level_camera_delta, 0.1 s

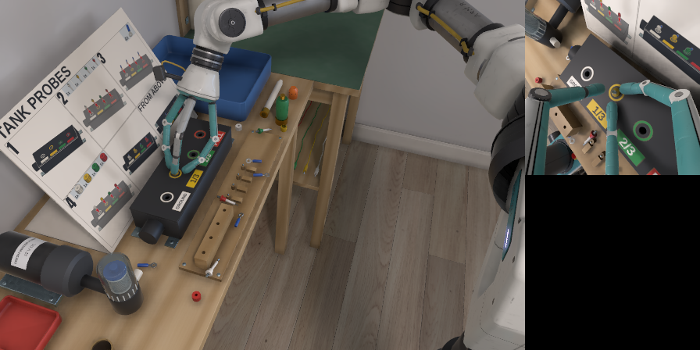R -162 665 635, -29 80 -53, 10 57 81, 22, tips 0 -18 199, 15 9 199, -14 7 198. Base. Camera 741, 1 73 68, 100 -1 0

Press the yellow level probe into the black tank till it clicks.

R496501498520500489503t500500500i500500500m496504502 B500500500
